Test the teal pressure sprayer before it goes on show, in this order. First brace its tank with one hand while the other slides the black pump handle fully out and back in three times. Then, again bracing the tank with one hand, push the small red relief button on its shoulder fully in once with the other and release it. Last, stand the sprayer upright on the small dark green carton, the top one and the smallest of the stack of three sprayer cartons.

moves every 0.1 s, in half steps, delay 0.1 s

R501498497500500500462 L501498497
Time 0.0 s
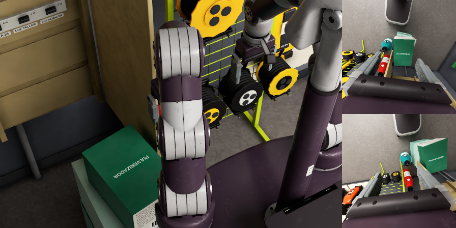C551 R551790519500600501412500453094e574684475 L496789483500600500412500453094e501683433

R492496520510502505500 L503504516506502500500
R476492554528504514500 L505514545515506501500
R464482592546506523500 L509530577524512502500
R457466618557508531500 L515544601528516503500
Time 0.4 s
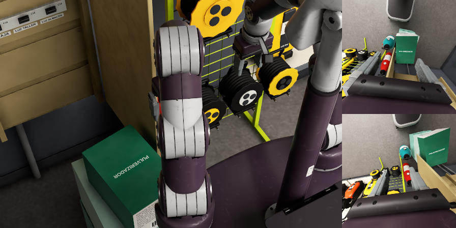C551 R548789527493599513411500455056e574684475 L496791489499600507410502456094e501684436

R456450637564510533500 L525558612530520502500
R459438647568512534500 L534568613530522502500
R463428647568510534500 L540578607531524504500
R470416643568506532500 L547586600529526505500
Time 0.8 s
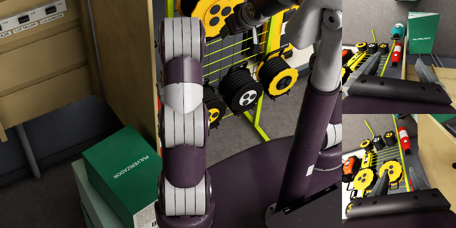C551 R539779556475580555408498461056e575685477 L502805513500597526405508470094e503693451

R473426625564494521500 L556596591529528505500
R468448599554478505500 L565606581531530504500
R457472572546462493500 L572606569531530504500
R448486551542452488500 L571602554531528504500
